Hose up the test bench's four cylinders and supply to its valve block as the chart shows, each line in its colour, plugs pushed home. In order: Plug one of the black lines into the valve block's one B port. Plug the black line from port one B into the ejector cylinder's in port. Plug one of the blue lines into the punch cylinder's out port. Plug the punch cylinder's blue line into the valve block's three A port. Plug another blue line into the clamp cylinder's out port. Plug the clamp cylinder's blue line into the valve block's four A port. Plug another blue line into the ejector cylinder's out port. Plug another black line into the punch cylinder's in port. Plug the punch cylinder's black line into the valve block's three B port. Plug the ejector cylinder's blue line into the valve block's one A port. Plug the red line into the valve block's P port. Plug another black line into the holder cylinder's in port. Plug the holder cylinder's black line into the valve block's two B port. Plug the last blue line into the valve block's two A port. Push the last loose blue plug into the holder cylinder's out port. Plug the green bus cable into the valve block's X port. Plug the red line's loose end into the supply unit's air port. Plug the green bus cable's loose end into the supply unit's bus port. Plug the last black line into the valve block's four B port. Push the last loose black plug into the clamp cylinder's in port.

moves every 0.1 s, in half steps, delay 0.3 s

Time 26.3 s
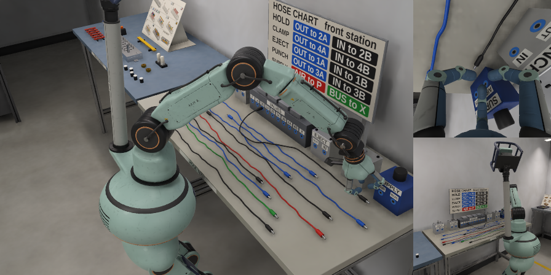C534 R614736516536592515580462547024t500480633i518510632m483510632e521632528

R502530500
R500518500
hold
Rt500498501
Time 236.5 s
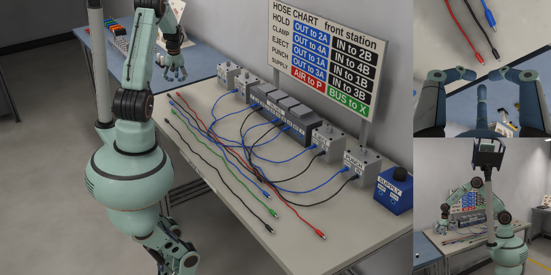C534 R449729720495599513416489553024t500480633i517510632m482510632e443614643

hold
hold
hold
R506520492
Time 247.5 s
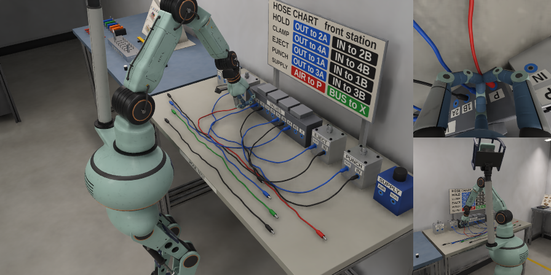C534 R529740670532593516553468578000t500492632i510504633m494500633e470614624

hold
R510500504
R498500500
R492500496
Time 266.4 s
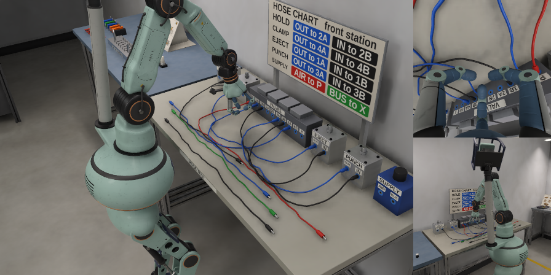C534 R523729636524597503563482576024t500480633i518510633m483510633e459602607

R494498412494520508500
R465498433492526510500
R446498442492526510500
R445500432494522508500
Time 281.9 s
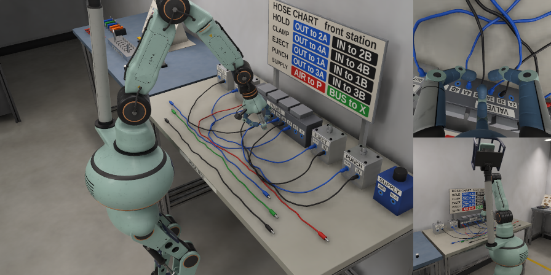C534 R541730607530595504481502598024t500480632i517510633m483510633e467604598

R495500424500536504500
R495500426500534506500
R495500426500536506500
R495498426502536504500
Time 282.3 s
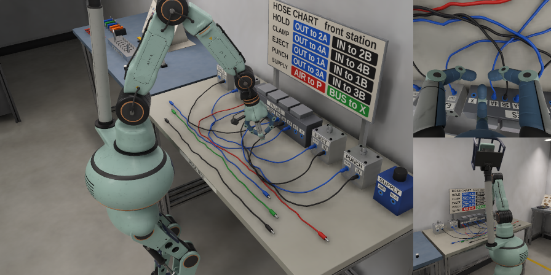C534 R540730590527596497509501600024t500480632i517510633m483510633e467603593

R495498424502536504500
R495500422502536504500
R495500424502536504500
R497500424502536504500
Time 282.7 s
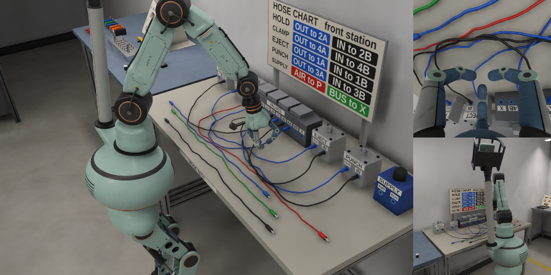C534 R539730575522597493532500595024t500480632i517510633m483510633e468604588

R495500426502534504500
R495500426502534502500
R495498424502536502500
R495500426504536502500
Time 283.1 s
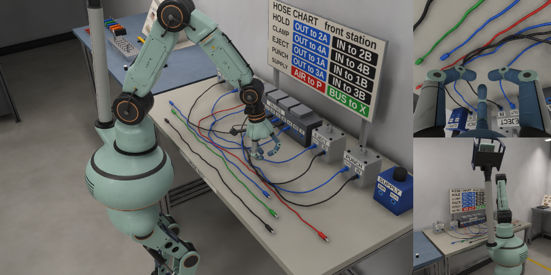C534 R538730556516598489560499580024t500480632i517510633m483510633e471605582

R497500426504534502500
R496500438502528502500
R498500456500520502500
R499500478500512502500
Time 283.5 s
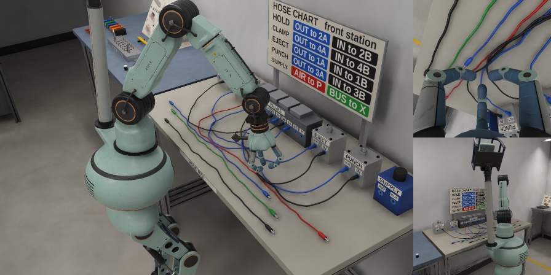C534 R536729539511599489579498561024t500480632i517510633m483510633e473607575

hold
R500500500
hold
R500502500
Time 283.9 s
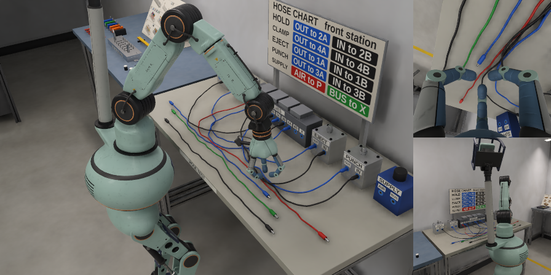C534 R536729531508599489587499550024t500480632i517510633m483510633e475609570

R498520508
R493542516500502498500
R493558520500504498500
R493564522500506500500
R493552516
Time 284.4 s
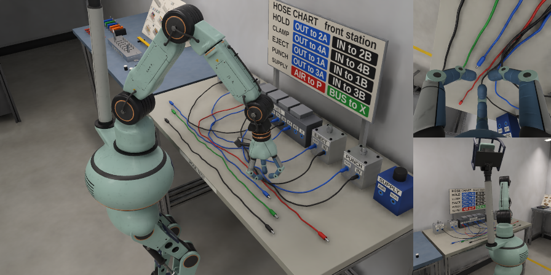C534 R536733532508599489587499550024t500480632i517510633m483510633e476610570

R496540508
R498536504
R500530500
R500518500
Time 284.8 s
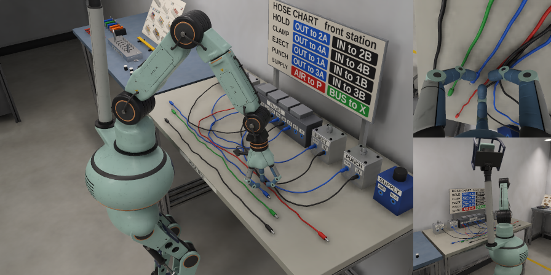C534 R534745535508599488588498547024t500480632i517510633m483510633e481614569

Ri500499500
hold
hold
hold
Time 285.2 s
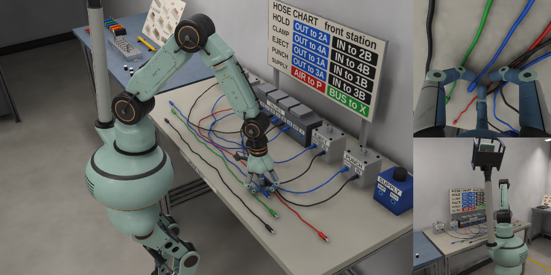C534 R534749536508599489588498547023t500480632i516510632m483510633e485617568

R498504500t500505500i497497500m504497500
R494502500496502500500
Rt500505500i497497501m504497500
Rt500504500i496498501m505498500
Rt500504500i496498500m505498500
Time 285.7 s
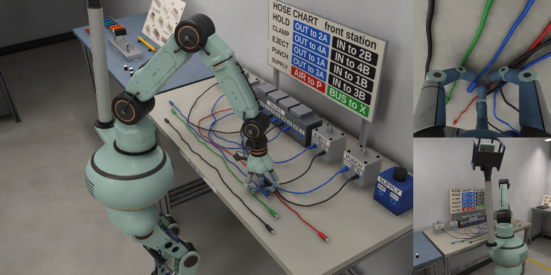C534 R534749536508599489588498547021t500481632i516510632m484509633e484617568

R498502498t500504500i495498500m505498500
Rt500504500i495497500m505497500
Rt500505500i495497500m505497500
Rt500505499i495497499m505497499
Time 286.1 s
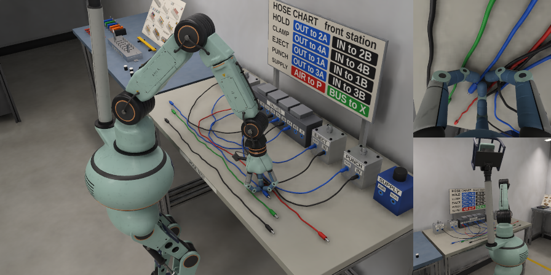C534 R533750536509599488588498547010t500487632i512507633m490506633e484617568

R500502500t500504499i499499498m506496498
Rt500504497i495497496m505497496
Rt500506496i492495495m507495494
Rt500508494i490494493m510494491
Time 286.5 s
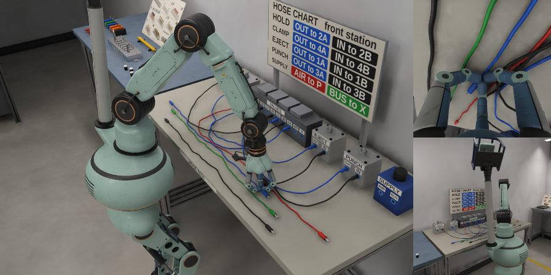C534 R533750536509599488588498547004t500490634i510506635m492505635e484617568

Rm510494492
hold
R500498498
R500480500
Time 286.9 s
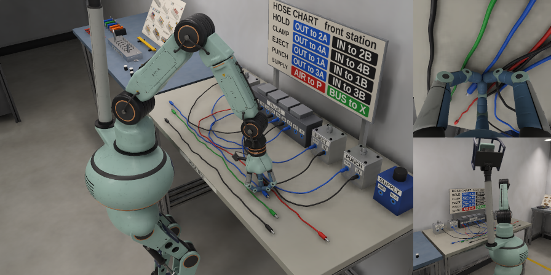C534 R533750536509599488588498547003t500490634i509506634m493505634e484617568

R502460500
R502452500
R500456500
R500474500
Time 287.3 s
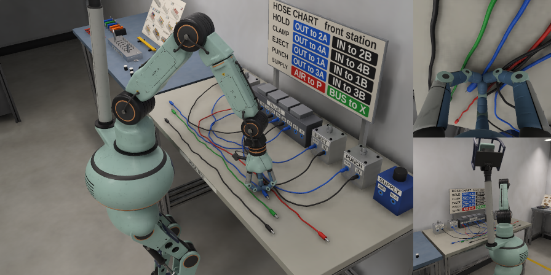C534 R533748536508599488588498547003t500491634i509505633m493505634e483616569

R500492500
hold
hold
hold
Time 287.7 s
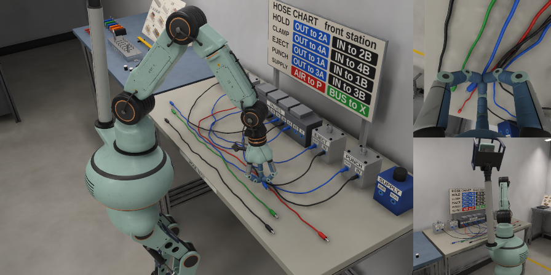C534 R533739536509599488588498547003t500491634i509505633m493505634e478612571

R501490520500490500500t500513490i484491487m517490485
R502480540500480500500t500520483i476486475m525485473
R500472556500472500500t500524478i471484467m529483464
R499470566500466500500t500524477
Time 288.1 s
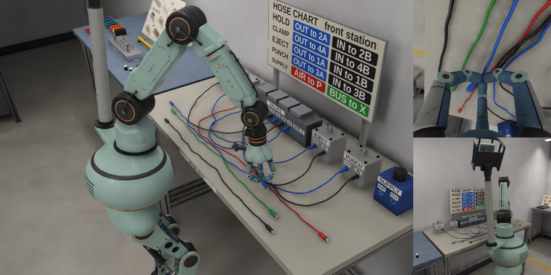C534 R533739536508599488588498547002t500491634i509505633m493505634e478611571

R501472570500462500500m529482464
R501474572500462500500
R499478572500464500500
R501482572500462500500i472484467
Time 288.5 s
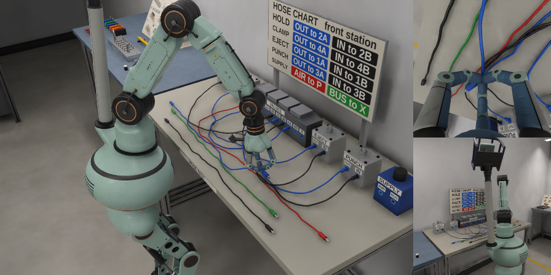C534 R533733548511599489577498563000t500492634i508504633m494505634e473607577

R499486570500462500500
R499488572500464500500
R499490574502464500500t500524477
R499496574502464500500
